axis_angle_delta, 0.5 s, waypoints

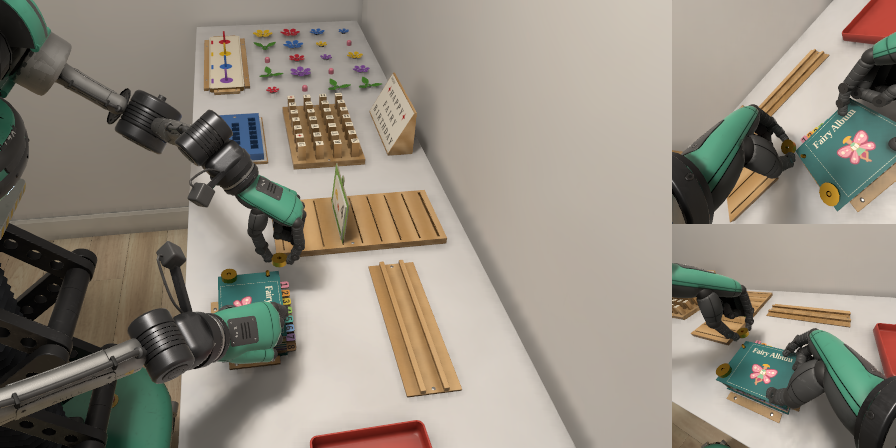R 459 -189 60, -7 67 -74, 99 11 0, 38, tips 18 11 124, 16 84 125, 6 44 73, -10 40 65, -22 39 58. L 505 -75 78, -1 -1 -100, -98 19 1, 9, tips 15 -29 123, 16 -63 125, 6 -45 63, -10 -43 56, -22 -41 51. Base. Camera 502 -804 719, 10 78 -62, 99 -11 2

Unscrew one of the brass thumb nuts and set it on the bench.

right position: -0.1 -0.1 -0.3; rotation: -0.25 0.66 -0.71 0.7; gripper: 3.7; thumb: -0.2 0.0 0.0; index: -0.1 -0.1 0.0; middle: 0.0 0.0 0.0; ring: 0.0 0.0 0.0; little: 0.0 0.0 0.0
left position: 5.5 2.2 -4.8; rotation: 0.06 -0.06 1.00 3.7; gripper: 0.0; thumb: 0.1 -1.1 -0.3; index: 0.2 1.2 -0.4; middle: 0.0 0.0 0.0; ring: 0.0 0.0 0.0; little: 0.1 0.1 0.0
base: 0.0 0.0 0.0
